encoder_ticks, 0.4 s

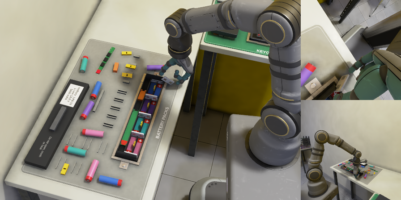R joints 34 11 0 118 2 57 145, 356 -193 33, 54 6 -84, -84 5 -54, 32, tips 12 9 105, 13 70 105, 6 36 62. Torso joints 429. Base. Camera 339 671 1049, 5 -60 -80, -99 -11 1
2441,2174,2046,3391,2066,2697,3699,32,12,9,105,13,70,105,6,36,62,429,0,0,2048

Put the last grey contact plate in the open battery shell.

2438,2188,2047,3383,2066,2694,3703,32,12,9,105,13,70,105,6,36,62,429,0,0,2048
